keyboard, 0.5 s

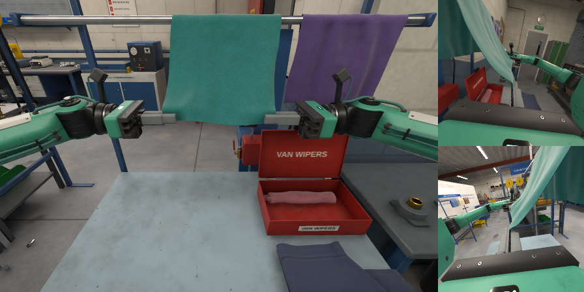R 113 175 421, -100 -1 -2, -2 0 100, 2. L -107 174 424, 100 -1 1, 1 1 -100, 2. Base. Head 0 30. Camera 605, 0 50 86, 100 0 0

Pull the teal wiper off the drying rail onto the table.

R> d5 w1 x2 L> a4 x1
